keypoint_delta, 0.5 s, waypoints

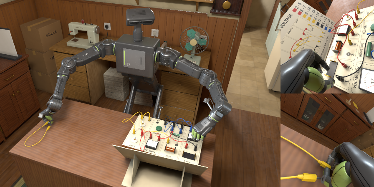R -599 1049 1123, -1 100 1, -86 -1 51, 1, tips 17 34 106, 19 57 107, 7 44 69, -10 40 62, -21 39 56. L 327 913 875, 0 100 3, 91 -1 42, 12, tips 15 -28 124, 15 -66 125, 7 -44 74, -10 -41 66, -22 -39 59. Base. Camera 1827, 1 58 82, 100 -1 0

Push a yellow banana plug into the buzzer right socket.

R500451500497500502505500498t501509496i502491496m500501495r500500497l500500497 L500500500495500498504500502t500500500i500500500m500500500r500500500l501500500 B500500500
